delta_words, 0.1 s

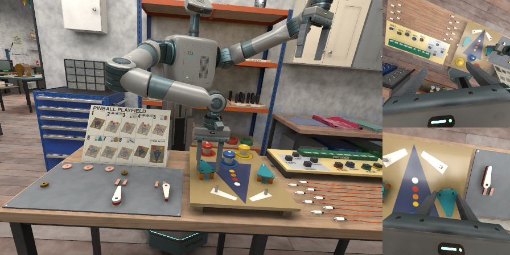R 91 365 659, 0 100 0, -100 0 2, 62. L 482 -81 839, 0 100 0, -87 0 -49, 128. Base. Camera 452, 2 30 95, 100 -7 0

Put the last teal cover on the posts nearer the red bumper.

R left 1 down 7 close 10 L right 0 B500500500
